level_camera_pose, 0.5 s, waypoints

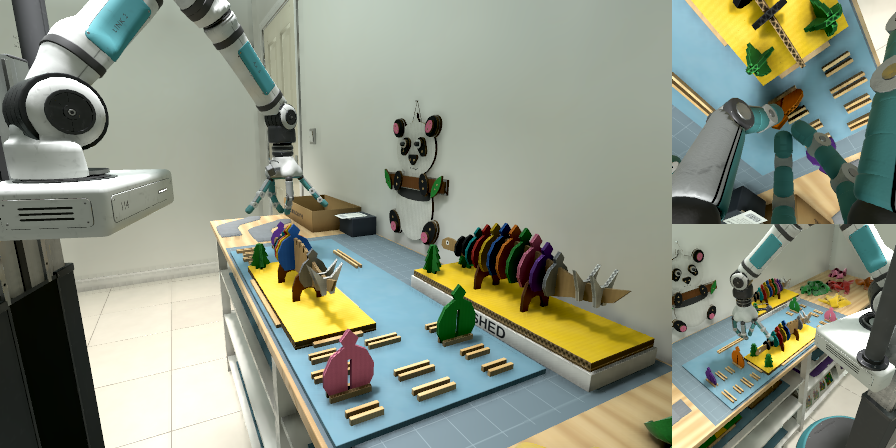R -147 190 1030, 1 100 0, -41 0 91, 13, tips 0 -15 147, 111 -36 131, 9 12 146, -9 12 147, -108 -35 133. Base. Camera 371, 0 22 97, 100 1 0
R463548508501600500459500591013t500500500i500500500m500500500r500500500l500500500 B500500500

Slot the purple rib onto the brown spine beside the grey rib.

R452560553500600500460500591014t500499500i503499496m500501500l495499495
